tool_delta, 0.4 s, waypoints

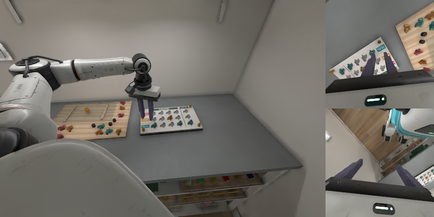R 321 105 -81, 0 100 0, -73 0 68, 128. L -77 411 444, 0 100 1, -96 0 29, 32. Base. Head 43 39. Camera 488, 0 63 78, 100 0 0

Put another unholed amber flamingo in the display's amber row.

R500500500500500500500 L549640500499501478501 B500500500
